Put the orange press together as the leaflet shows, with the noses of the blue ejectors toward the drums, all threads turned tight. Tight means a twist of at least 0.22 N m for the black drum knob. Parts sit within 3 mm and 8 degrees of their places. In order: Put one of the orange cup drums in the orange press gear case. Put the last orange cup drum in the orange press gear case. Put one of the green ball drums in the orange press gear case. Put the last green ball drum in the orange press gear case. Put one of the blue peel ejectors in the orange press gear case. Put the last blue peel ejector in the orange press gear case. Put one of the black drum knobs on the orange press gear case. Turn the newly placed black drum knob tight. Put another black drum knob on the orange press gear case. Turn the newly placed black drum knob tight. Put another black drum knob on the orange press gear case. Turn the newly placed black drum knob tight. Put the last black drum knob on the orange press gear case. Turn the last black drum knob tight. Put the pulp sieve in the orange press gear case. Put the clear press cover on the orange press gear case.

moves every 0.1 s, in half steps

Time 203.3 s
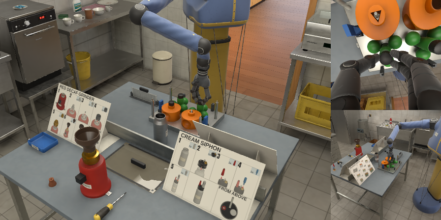C533 R549763682499600499443500582024t500474676i515520677m485522677e458644729

R498502504498594500500
R498502504498596500500
R500502504500596500500
R501502506500596502500e500516504
R501502506498596502500
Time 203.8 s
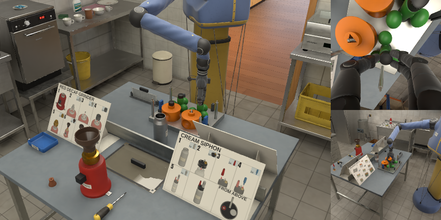C533 R549763682499600499529501596024t500474676i515520677m485522677e457648731

R501502506498598500500
R501500506500596500500e498512504
R500502504500596500500
R502502504498596500500
R503500506498596500500
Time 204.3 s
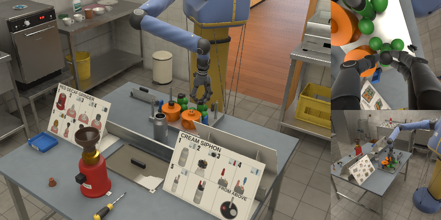C533 R549763683499600499593501536024t500474676i515520677m485522677e456652732

R502502504498596500500
R502502504500598500500
R502500504500596500500e500512504
R502502504498596500500
R502502504498596500500
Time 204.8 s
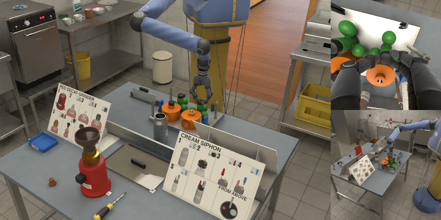C533 R549763683499600499586500449024t500474676i515520677m485522677e457655733

R502500504498596500500e500508502
R502502502498592500500e501486494
R502502502498590500500
R502500502498592500500e500500500
R500502502498592500500
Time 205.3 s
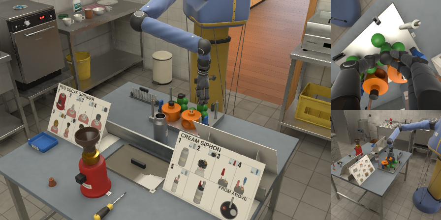C533 R549763683499600499516499401024t500474676i515520677m485522677e457655733

R500502502498584500500
R500500502500550500500
hold
hold
R502496502500500500500
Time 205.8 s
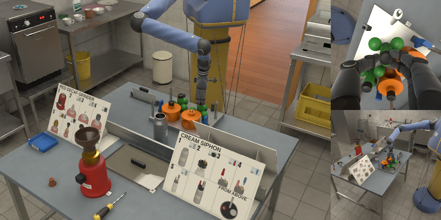C533 R549763682499600500485500401024t500474676i515520677m485522677e458656733

hold
hold
hold
hold
R500500504498498500500t500509497i500493498m500493498e498494500
R500502504498496500500t500499500i500499500m500499500e496488498
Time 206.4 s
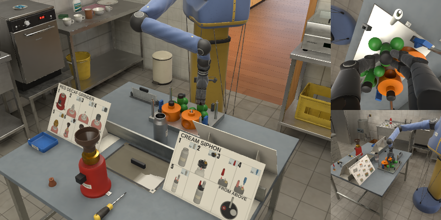C533 R549763682499600500486500401025t500474676i515520678m485522677e457656733

R498502504498492500500t500498500i500501500m500501500e498484496
R496502502500480500500t500497500i500503500m500503500e498484496
R498500502500450500500t500497500i500503500m500504500
R498498504500422500500t500497500i500503500
R500496504502408500500i500502500e500486496
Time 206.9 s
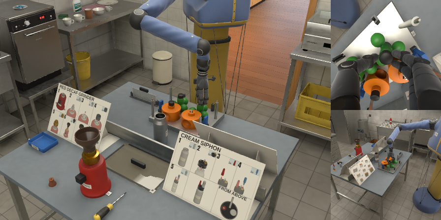C533 R549764683499600499530499405034t500469676i515525678m485527677e457652732

R502496502502406502500t500501500i500501499
R504496502502406502500t500501500
R502498504502406500500i500504500m500501500
R500498502502406500500m500502500e496484498
R500496502500406500500t500499500m500502501
